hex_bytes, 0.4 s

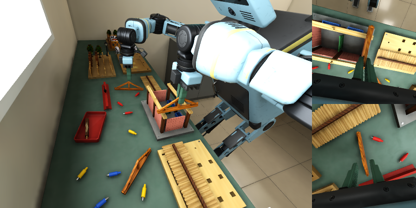R -122 389 735, 1 100 0, 10 0 -100, 30. L 109 307 426, 0 100 0, 33 0 -94, 5. Base. Camera 1281, 4 62 79, 100 -7 0

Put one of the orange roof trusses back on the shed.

7E87E681B7FE803833B9E803800808800800800FF4800800800
